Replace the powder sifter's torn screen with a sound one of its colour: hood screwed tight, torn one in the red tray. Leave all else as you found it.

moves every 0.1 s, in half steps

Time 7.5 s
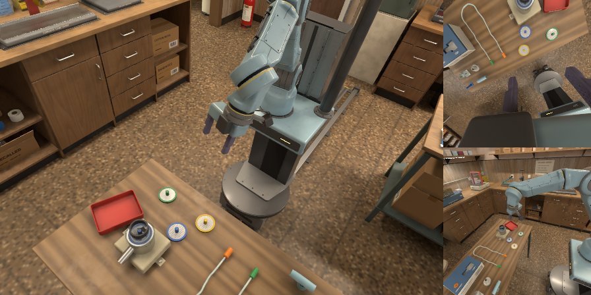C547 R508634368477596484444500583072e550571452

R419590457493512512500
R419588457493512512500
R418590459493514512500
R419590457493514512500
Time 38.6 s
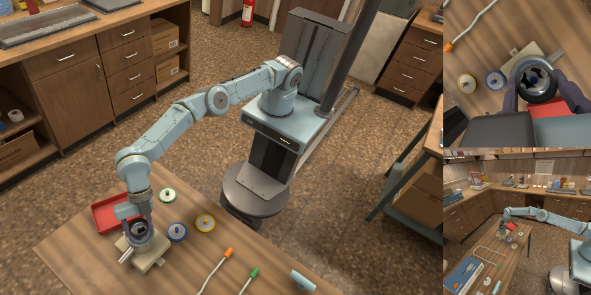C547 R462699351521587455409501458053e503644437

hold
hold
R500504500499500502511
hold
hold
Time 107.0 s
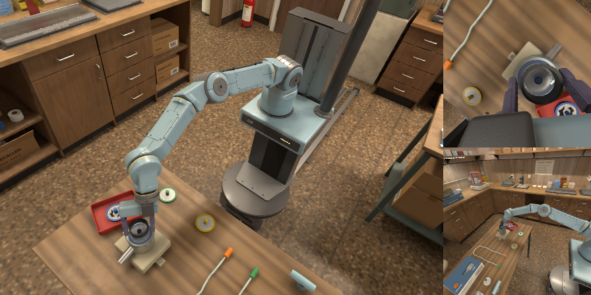C547 R463699350514587452404500472061e501634441

R491502511500456500500
R494502505500472500460
R497502500500488500460
R498500499500506500460
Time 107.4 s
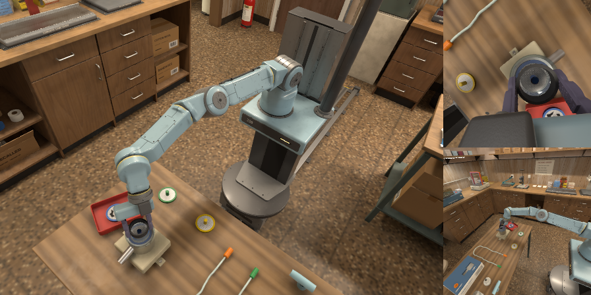C547 R462700351521587455410500457053e502645437

R502500494500524500490
R503500490500542500490
R501500486498558499490e509426507
R499500484498570499500e531422486
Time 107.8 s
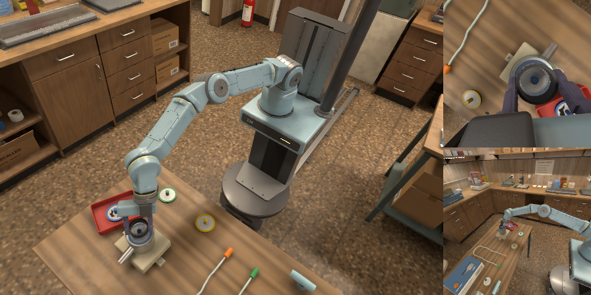C547 R462700348505586450401500489053e501634440

R497500485501574498500e545438472
R494500485501574498500e555456462
R493500487501574498500
R490500487500574497500
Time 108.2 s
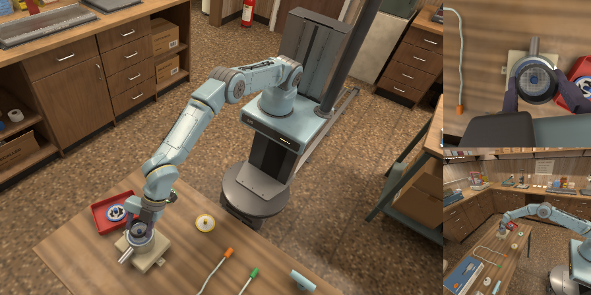C547 R461700345479587455409499542053e513624432

R487500487498578499500
R485500491498580499500
R483500492497576498500
R484498495497570498500
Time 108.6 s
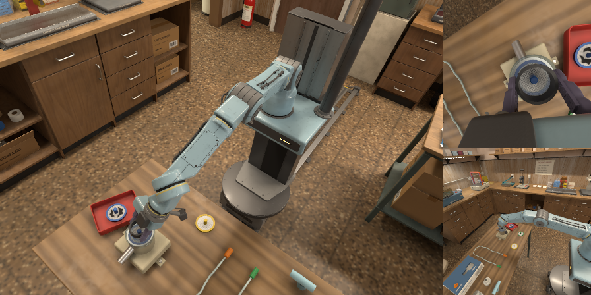C547 R457700343458587474446499584053e526630420

R488498496496552499500
R494498498497526500500
R497498500497508500511
hold
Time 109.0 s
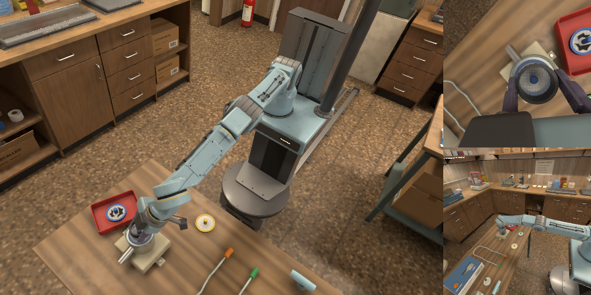C547 R457700343454587481460499592060e527640417

hold
hold
R503500500500486500500
R512500497500460500500
